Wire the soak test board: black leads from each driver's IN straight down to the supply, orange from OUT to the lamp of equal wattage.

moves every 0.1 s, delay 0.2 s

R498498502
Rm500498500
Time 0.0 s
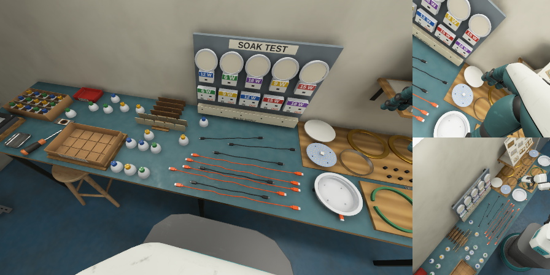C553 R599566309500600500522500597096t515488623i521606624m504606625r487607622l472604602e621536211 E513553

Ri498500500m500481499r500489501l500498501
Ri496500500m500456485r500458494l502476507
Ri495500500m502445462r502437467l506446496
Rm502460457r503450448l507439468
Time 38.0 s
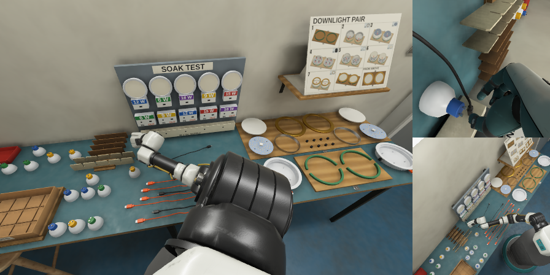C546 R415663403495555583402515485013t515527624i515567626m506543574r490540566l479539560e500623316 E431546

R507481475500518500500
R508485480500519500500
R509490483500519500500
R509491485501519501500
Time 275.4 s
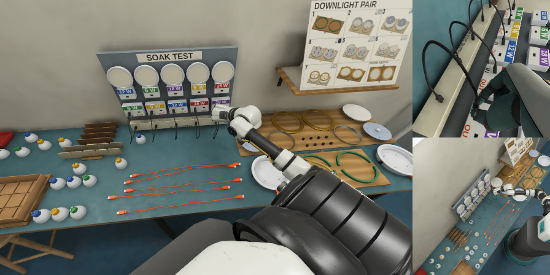C550 R513642406501559581400501501000t515537624i516558626m507545563r490543556l478542550e574611298 E464550

R497496513502494502500t502509497i501491497
R498497507501497501500t502510497m499500500l501500501
Rm500499501
Rr500499501
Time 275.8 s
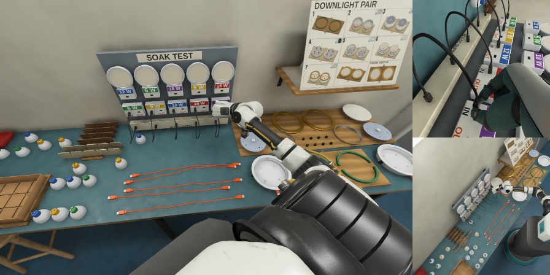C550 R511640412490556582401498489001t515536624i516558627m507546562r490543556l478542550e573607304 E464550

hold
R499499499500499500500
R500499502500496500500t502512497i502489497r500500499
R501499505500492500500t502512496
R500498505m500501499
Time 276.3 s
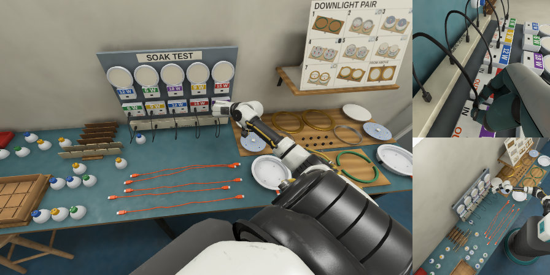C550 R511641412489556582401498488000t515536624i516559626m507545563r490543557l478542551e573607305 E464550

R499498504
R498498505
R499498505
R499498504
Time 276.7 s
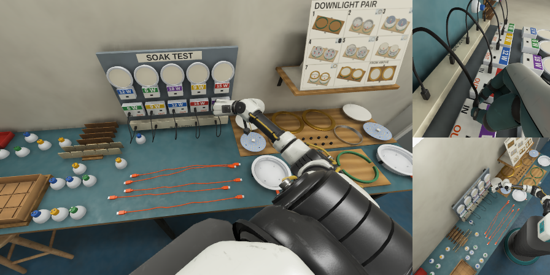C550 R511641415484556581402498481000t515537624i516559627m507545563r490543556l478542551e572605308 E464550

R499499502t501512496i502485495
Rt501514495i502483494
Rt502516494i503481493
Rt502521492i504476491
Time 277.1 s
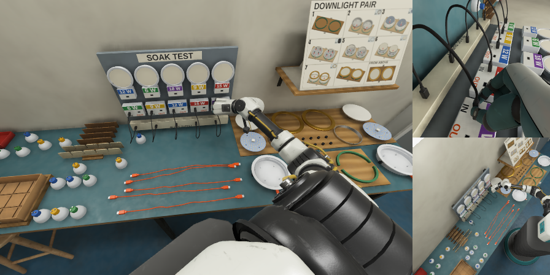C550 R511640416483556581402498481000t516538624i516559627m507546563r490543556l478542551e571605309 E464550

R500498501t504531485i507467483m500499501
R501498502t504534482i506464480
R501498503t504534482i506463480
R502498505i507464480m500500499
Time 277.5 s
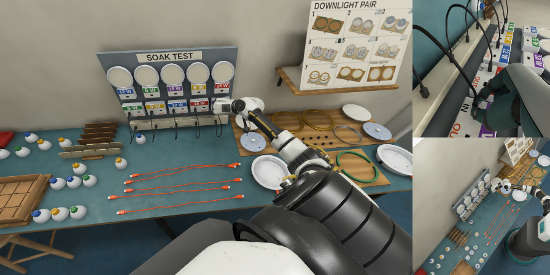C550 R511640416483556581402498481000t516538624i517558627m507545563r490543556l478542551e571605309 E464550

R502498507t504533483
R501499507
R501499507
hold
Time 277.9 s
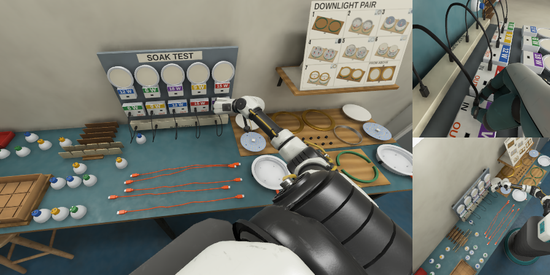C550 R512640417483556581402498481000t516539624i516559627m507545563r490543556l478542551e571605310 E464550

hold
R500499507
R500499508
R500499509
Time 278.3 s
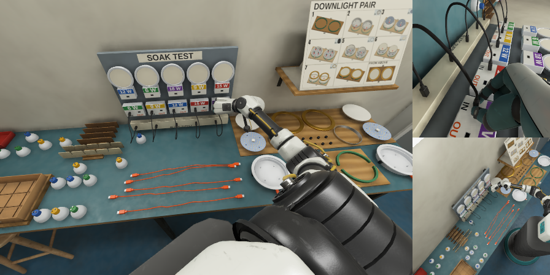C550 R512640418483556581402498481000t516539624i516559627m507545562r490543556l478542551e570605311 E464550

R499499510
hold
Ri507462479
hold
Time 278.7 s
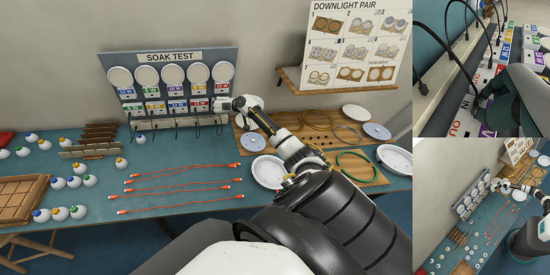C550 R511640419483556581402498481000t516539624i516559627m507545562r490543556l478542551e569605312 E464550

hold
R500499504501500500500t501517493i503479492
R500499502t499500500i499500500
R500499501t500498500i500502500
R499499500t500496500i499503500
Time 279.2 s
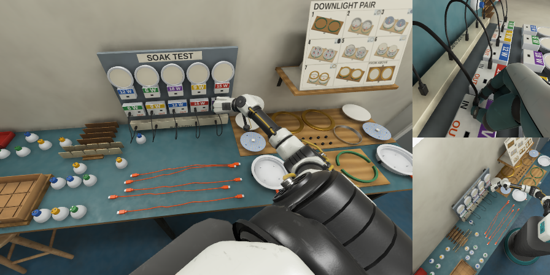C550 R511640419482556581402498480000t517539624i517560627m507545562r490543556l478542551e569605312 E464550

R499498499499500500500t499489500i499508498m500500502r500499502l500499501
R499497498t499486501i499508498m500499507r500497503l500499504
R500495496t498486501i499504499m500499505r500498506l500499503
R500494493t498489501m499499507r500499504l501499505
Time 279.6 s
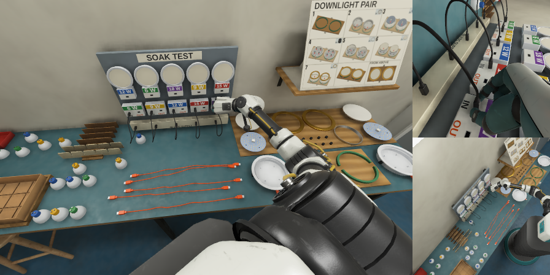C550 R511640418482557580402497480007t517533623i515566626m507545564r490542557l478541552e569605310 E464550

R501492489t498497500i500498500m499500506l501499504
R502490486t499503500r500500502l501499504
R498488483500498499500t500505500r500500502l500500502
R492487479500495499500r500500502
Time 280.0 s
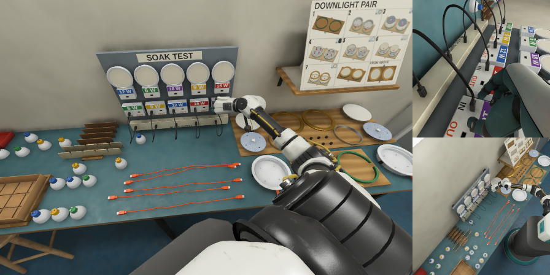C550 R512638415482557581402497480018t515522624i515568626m506543572r490540562l479539558e573604309 E464550

R481488473500491499500i500499500m500500501r500500502l500500501
R472491470499488499500r500500502
R465496468499486500500
R460498468500485500500
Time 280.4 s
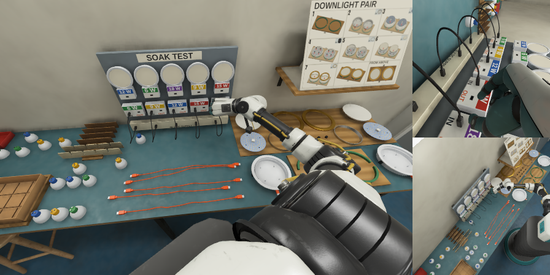C550 R507634406476557579404499472014t515526624i515568625m506543574r490540565l479539559e579599307 E464550

R457501468500484500500
R456503470500484500500
R456505470500484500500
R457505471500485500500
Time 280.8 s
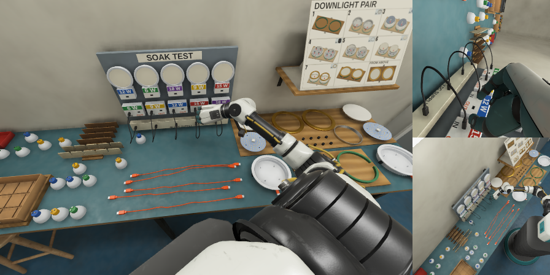C550 R490634392460557571413499451014t515526624i515567626m506543574r490540566l479539560e575605305 E464550

R457505472500485501500
R457506472500484501500
R457507472500484500500
R457508473500485500500
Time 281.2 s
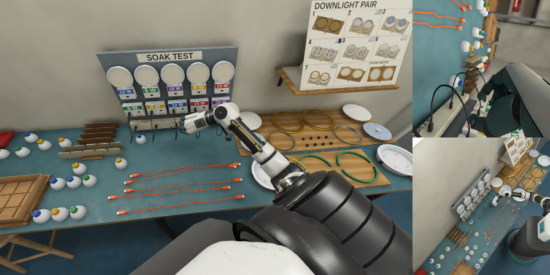C550 R471637380444557561426498433014t515526624i515567626m506543574r490540566l479539560e560616303 E464550

R457508472500485501500
R457509472500484500500
R457509472500484500500
R458510473500485500500
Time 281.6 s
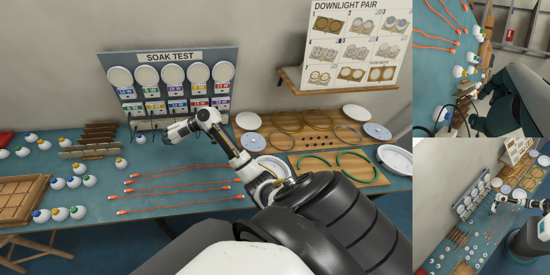C550 R453641368431556547443498418014t515526624i515567626m506543574r490540566l479539560e541624301 E464550

R458512472501485500500
R459514472501485500500
R460517472500486500500
R463519473500487500500
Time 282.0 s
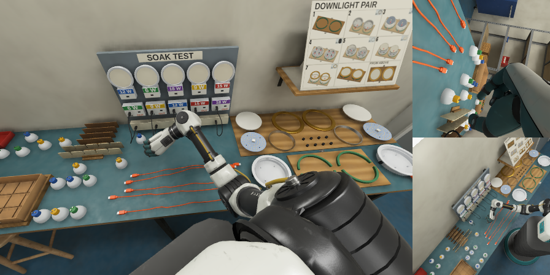C550 R434646356422555530463499407014t515526624i515567626m506543574r490540566l479539560e521625298 E464550

R470522477501489500500
R477523481501491499500
R486521487
R493517492500498499500
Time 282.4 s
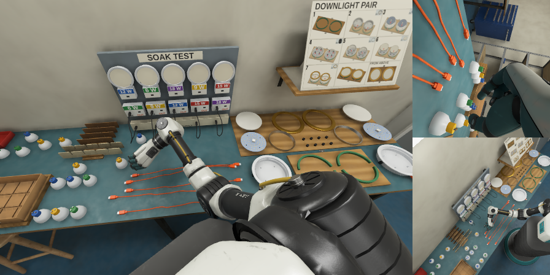C550 R420656346418555516480500402014t515526624i515567626m506543574r490540566l479539560e505622296 E464550

R498509496
hold
R500499499
hold
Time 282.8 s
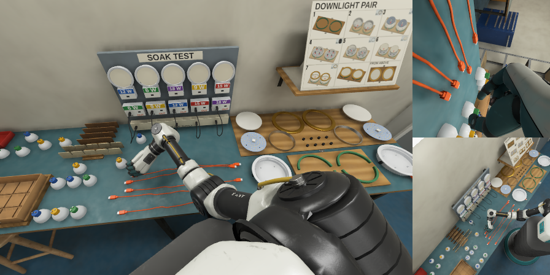C550 R417662343418556514483500401014t515526624i515567626m506543574r490540566l479539560e501621295 E464550

R500500499t500499500i500501500
R500509499
R501520499501499500500
R501527499
R500528500
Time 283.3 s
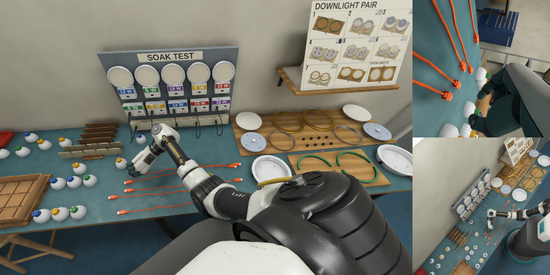C550 R417664343418556514483500401015t515526624i515568626m506543574r490540566l479539560e500621296 E464550

R500522500500500500500
R500515499
R500507498
hold
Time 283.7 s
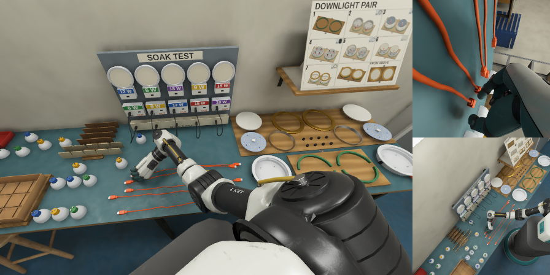C550 R417675343418556513484500401015t515526624i515568626m506543574r490540566l479539560e499618299 E464550

hold
Rt501505500i501495500
hold
Rt501506500i501494500
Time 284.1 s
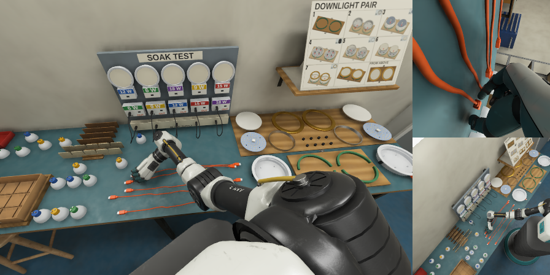C550 R417677343418555513484500401015t514525624i515568625m506543574r490540566l479539560e498617300 E464550

Rt501505500i501493500
Rt501505500i501492500
Rt500505500i501491499
Rt500505500i501490499
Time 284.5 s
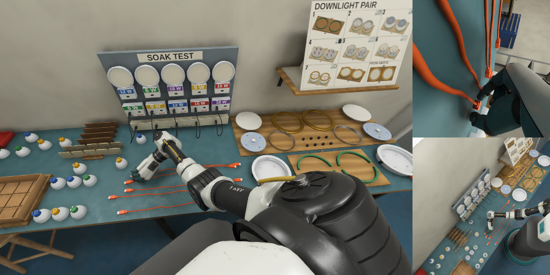C550 R417677343418555513484500401009t514531625i515566626m506543574r490540566l479539560e498617301 E464550

Rt500505500i501489499
Rt501504498i502491497
Rt502510496i503485494m500500498r500500498l500500498
Rt502516494i504480492m500500497r500500497
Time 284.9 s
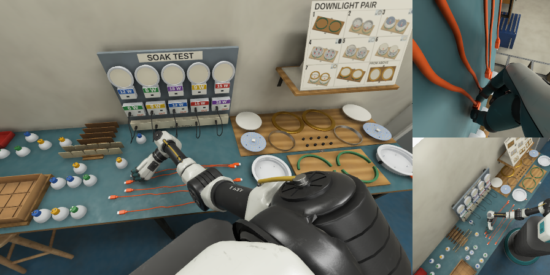C550 R417677343418555513485500401003t514535625i515562627m506543574r490540566l479539560e498617301 E464550

Rt502517494i504479492m500500497l501500497
R501495501m500500497r500500497
R502484502m500500497r500500497l501501497
R503469504500501500500t501513496i502483494m500500497
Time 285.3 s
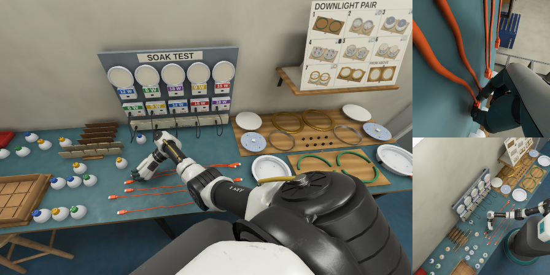C550 R417677343418555513485500401000t515537624i516561626m506544572r490540563l479539558e498617301 E464550

R507458508499503501500t500508498i500488496m500500497r500500497l500500498
R513453513499505502500t501506498i500490497m500500497l500500498
R519452516499507502500t501509497i501488496m500500497r500501497l500500498
R524454518500510502500t501511496i502487495m500500497l500501498
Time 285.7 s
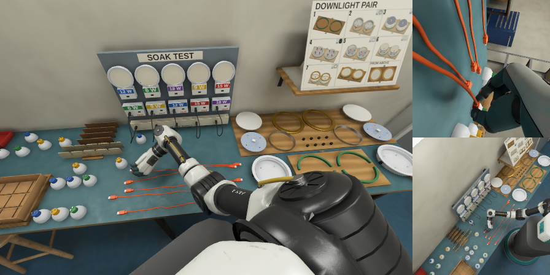C550 R419666345418555514482499402001t515536624i516560626m506544568r491540560l479540555e502620298 E464550

R527456519500511501500t501513496i502485495m500500497
R531458521499513501500t502515495i503484494m500501498r499501499l500501499
R534461522499514501500t502516495i503482494l500501499
R536466521500514501500t502517494i503481493m500501499r499501499
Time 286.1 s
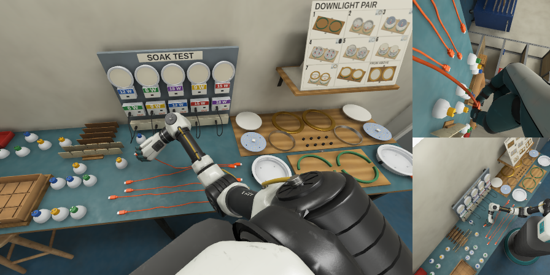C550 R428647354420554525469498405001t515535624i516560626m506544564r491541557l479541552e513624298 E464550

R538468522500515501500r500502499
R539471522500516501500
R541475523500516500500
R543478524500516500500
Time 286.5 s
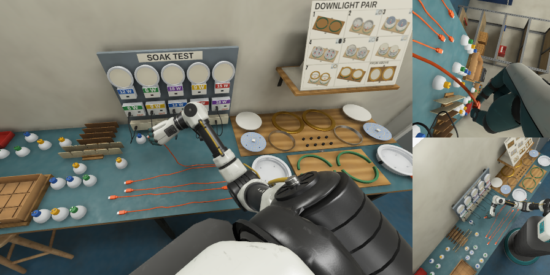C550 R444632364426554541450497413001t516536624i515560626m506545563r490542556l478542551e530624302 E464550

R544482525500516500500t501514495i503484494
R544486525501516499500t501512496i503486495
R544490525501516499500t500510497i502487496
R545493526500517499500t500507498i501491497
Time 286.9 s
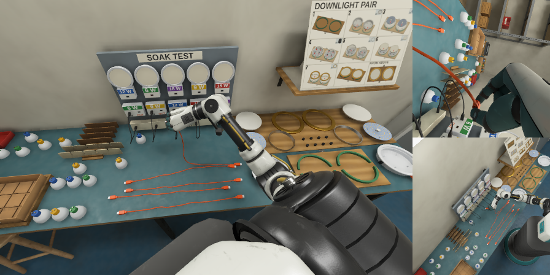C550 R463623375438554557431497428001t516536624i515560626m506545563r490543556l478542551e553617306 E464550

R545497527500517499500t500508498i501490497
R544501526500516499500
R544506526500515499500
R544510526500515499500i501491497
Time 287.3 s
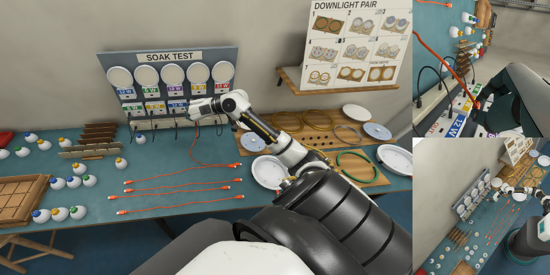C550 R482621387454555570416498446002t515535624i516560626m506545563r490543556l478542551e573605307 E464550

R544514526500515499500m500500501
R543518526501515499500r500500501
R541521524501514499500t501509497i502490497
R536523522501513499500
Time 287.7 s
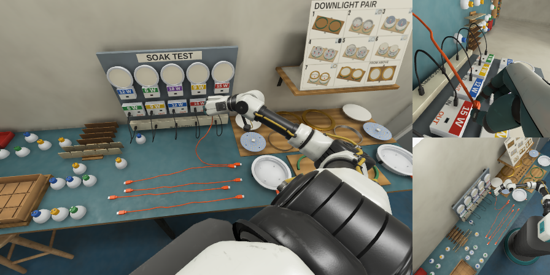C550 R502625399471556578406499466002t515535624i515560626m506545563r490543556l478542551e585593307 E464550

R530524520501511499500
R521522517501508499500i501489497
R512517514501506499500t500507498i501490497r500500499
R505510508t500508498i501489497
